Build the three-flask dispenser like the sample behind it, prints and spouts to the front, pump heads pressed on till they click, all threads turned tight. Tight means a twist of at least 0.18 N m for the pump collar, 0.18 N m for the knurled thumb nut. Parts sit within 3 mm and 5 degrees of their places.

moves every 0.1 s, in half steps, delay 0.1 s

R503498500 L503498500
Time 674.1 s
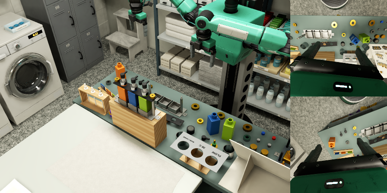C541 R473711640500600501567500426110e494650731 L554705549500600500566500425110e638664511

B501495503
B504484511
B508469521
B511456528
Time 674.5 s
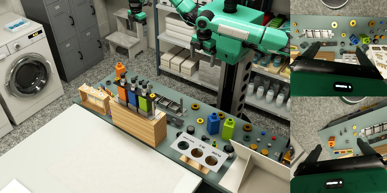C541 R469710639500600501569501428110e486650730 L553705549500600500569500427110e637664515

B514447533
B515445535
B514449534
B510459528
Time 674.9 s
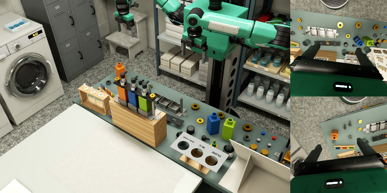C541 R449712638501600501576500435110e460650729 L542705557501600500576499434110e631664530

B507472519
B503487509
hold
hold
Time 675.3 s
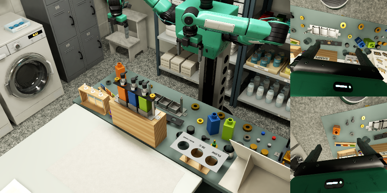C541 R444711636500600501578500438110e451650728 L540705559501600500578499437110e630665535

hold
hold
hold
hold
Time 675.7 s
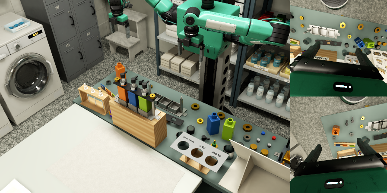C541 R445711636500600501578500438110e451650728 L540705558500600500578500437110e630664535

hold
hold
R503498500
R498498504499502498500
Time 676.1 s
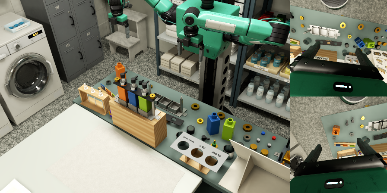C541 R445711636500600501578500438110e451650728 L540705558500600500578500437110e630664535

R493498507496504498500
R486498512493508497500e499508516
R480498516491512494500e499512523
R475498520490514492500e499518530
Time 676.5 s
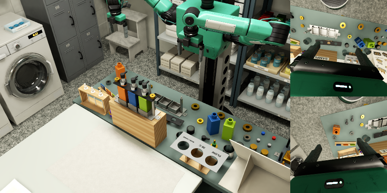C541 R442711638503600497574496433110e451652733 L540705558500600500578500437110e630664535

R468500524486518490500e497528538
R461502527485522489500e496534544
R457504532484522487500e497540548
R455508536481524487500e497548551
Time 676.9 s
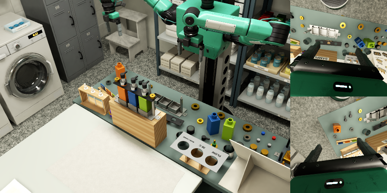C541 R435712642509599487565484426110e451657740 L540705558500600500578500437110e630664535

R453514538480526485500e496556554
R451520539480526482500e495562552
R451526539481524484500e494568548
R454534535481522484500e494572543
